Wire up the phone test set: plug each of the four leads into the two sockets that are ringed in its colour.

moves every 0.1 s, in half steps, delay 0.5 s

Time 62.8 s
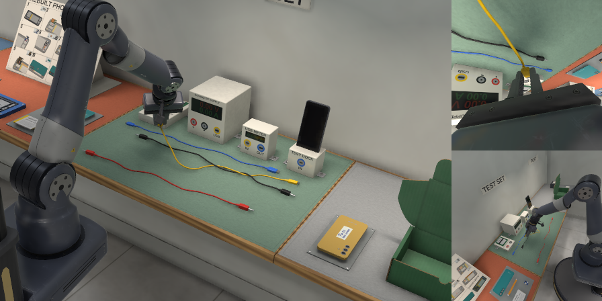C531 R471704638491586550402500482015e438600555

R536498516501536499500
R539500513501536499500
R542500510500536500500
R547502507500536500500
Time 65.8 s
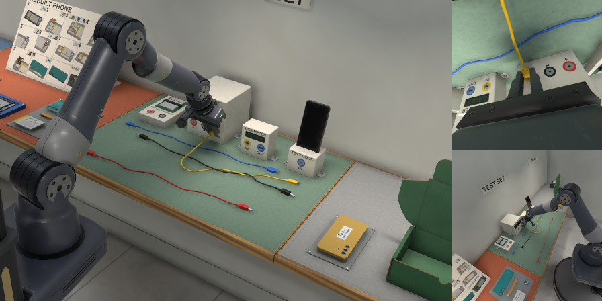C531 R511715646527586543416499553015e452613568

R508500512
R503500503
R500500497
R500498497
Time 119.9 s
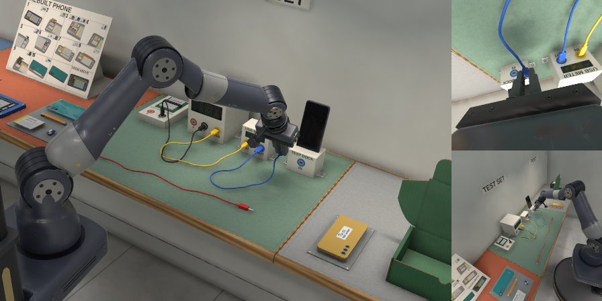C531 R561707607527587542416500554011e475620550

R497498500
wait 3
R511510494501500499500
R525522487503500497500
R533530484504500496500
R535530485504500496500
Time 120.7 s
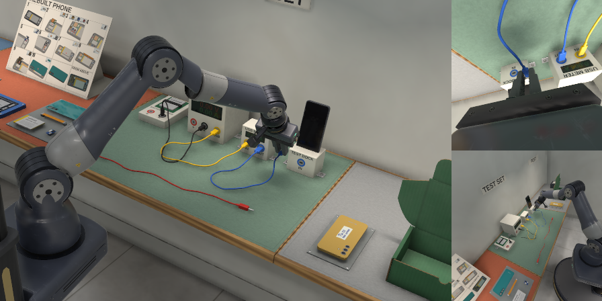C531 R560707607527587542416500554011e475619550

R533526490504500498500
R528522495504500498500
R521514503
R513504509
R508500512
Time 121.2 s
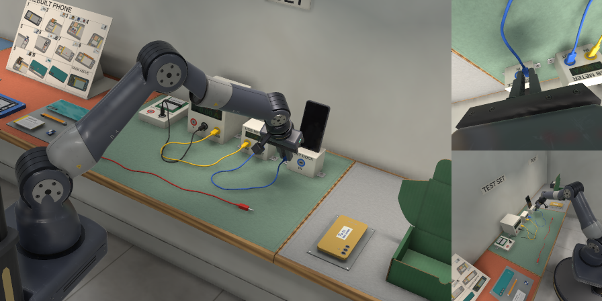C531 R565711605528586543416500554011e478623549

R505496512
R506498511
R508498512
R508498515
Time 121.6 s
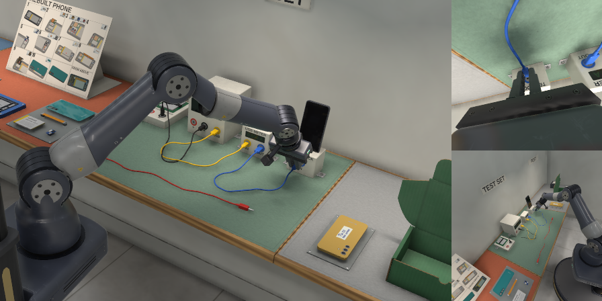C531 R572716604529584545416500554011e484630550

R510498519
R514498523
R513498525
R511498523
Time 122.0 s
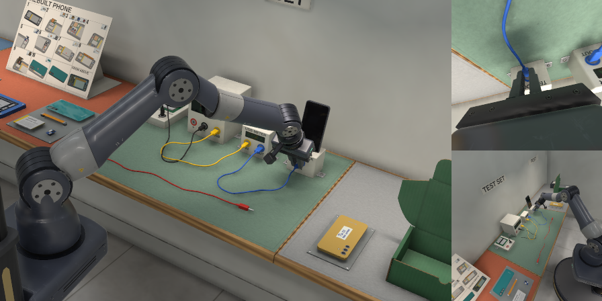C531 R573716607529585545416500554011e485632551

R511498521
R505498512
R499498501
R496498499
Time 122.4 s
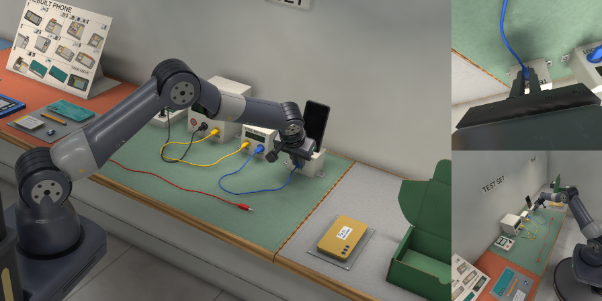C531 R574716607528585544416500554011e486633552

R494498498
hold
hold
R496498499500500500514
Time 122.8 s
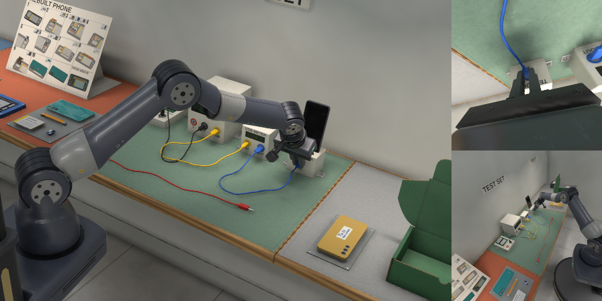C531 R574716607528585544416500554011e485633552

hold
hold
hold
hold
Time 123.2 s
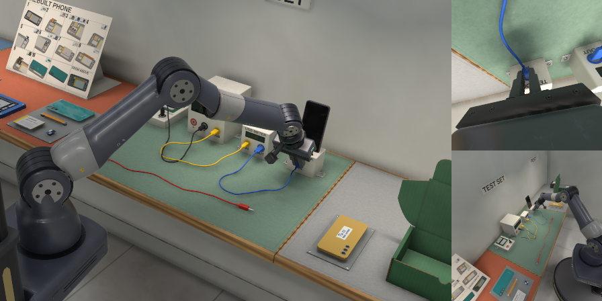C531 R574717607530584545416501554011e485632551

hold
R488474484
R476454470500504500500
R468448461500518500500
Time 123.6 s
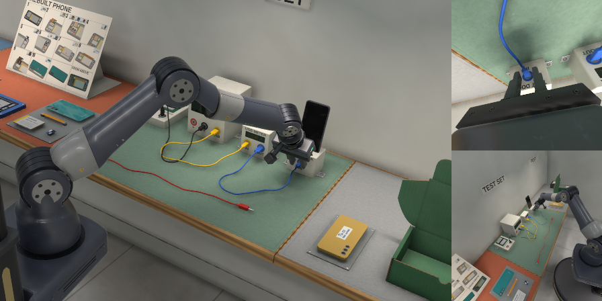C531 R573717607530584545416501554025e485631551

R465456458500530503500
R465464458500536503500
R464472460499538501500
R464480462499536501500
R464486462500536500503
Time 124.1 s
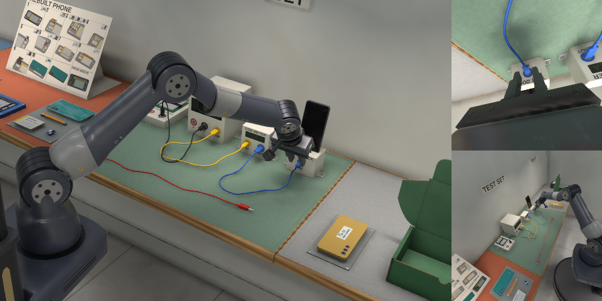C531 R570710603531584544418501557025e479623548

R465492464501538501500
R465496467500538503500
R465498467499538501500
R465498467499536501500
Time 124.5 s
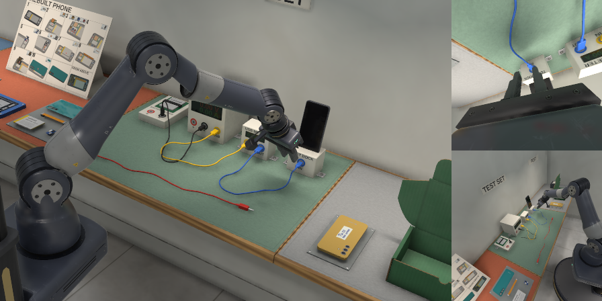C531 R563703594541585534436500577025e468612545

R465498467500538503500
R468500466500538503500
R468500466501538501500
R465500467501538501500
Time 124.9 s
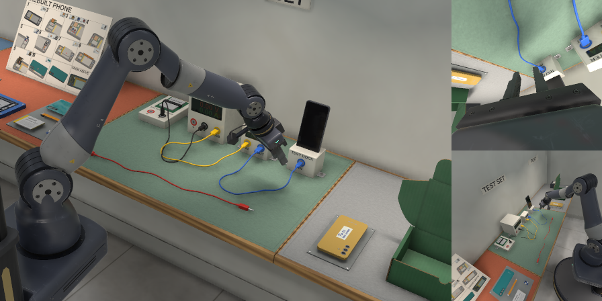C531 R555702586548585522460499592028e460606543

R464502465499538501500
R465502464499538501500
R464508462500538503500
R462514461500538503500
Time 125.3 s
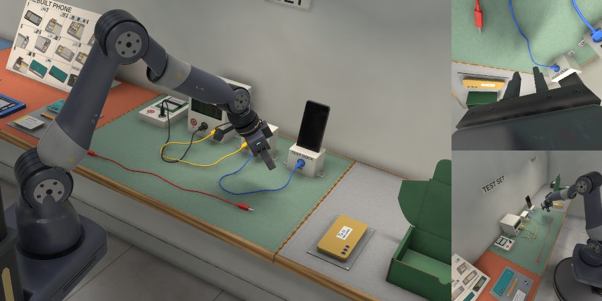C531 R549702580551586509484499599028e456603543

R464526465500538500500
R467540468500536500500
R479544479500526503500
R489540488500516503500
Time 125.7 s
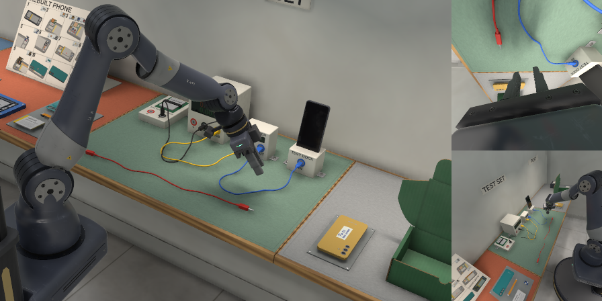C531 R541702573551586494512499599028e451601542

R496524496
hold
hold
R499498499
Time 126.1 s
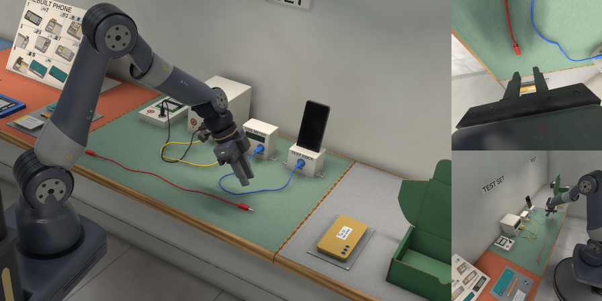C531 R533709564546586479542499591028e452602544

hold
hold
hold
R501518499
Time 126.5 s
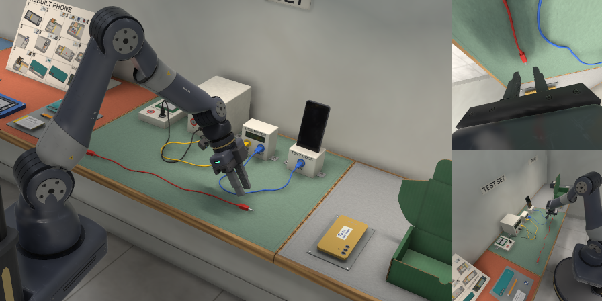C531 R532713563544587477546500589028e454603545

R503538497
R501544496
R500538497
R501530499
R501524499
R500512500
